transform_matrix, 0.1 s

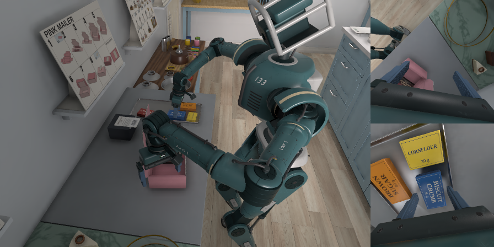R 385 -355 33, 9 -3 -100, 31 95 0, 71. L 483 266 234, -1 1 -100, 92 39 0, 110. Base. Camera 466 807 869, -9 -78 -62, -99 11 0
right matrix: -0.945 0.315 0.094 0.385 0.313 0.949 -0.032 -0.355 -0.099 -0.001 -0.995 0.033; gripper: 0.071
left matrix: -0.393 0.919 -0.007 0.483 0.919 0.393 0.007 0.266 0.009 -0.004 -1.000 0.234; gripper: 0.110
base: 0.000 0.000 0.000

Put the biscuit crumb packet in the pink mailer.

right matrix: -0.944 0.315 0.097 0.385 0.313 0.949 -0.032 -0.355 -0.102 0.000 -0.995 0.021
left matrix: -0.394 0.919 -0.007 0.483 0.919 0.394 0.007 0.266 0.009 -0.004 -1.000 0.235
